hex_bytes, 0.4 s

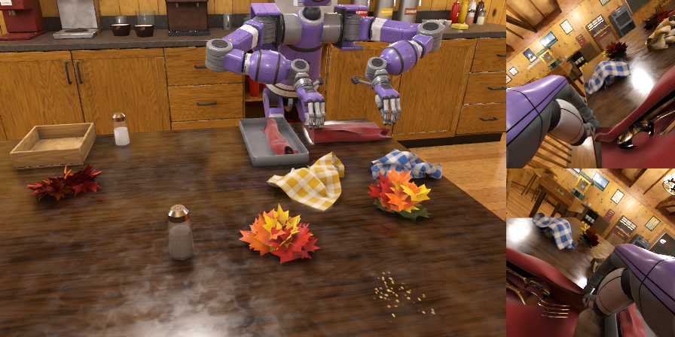R 214 447 1239, 9 93 -37, 21 -38 -90, 0, tips 15 44 122, 20 58 125, 5 55 124, -12 53 122. L 453 448 1282, 5 92 -38, -11 38 92, 0, tips 13 -49 121, 20 -52 124, 4 -55 125, -13 -51 122. Base. Camera 1258, 0 44 90, 100 0 0

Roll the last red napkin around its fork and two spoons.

7F878880077C7F77FBFFF80080080080080080080080080080080080080487E80588C7FE801FFF800800800800800800800800800800800800800800800
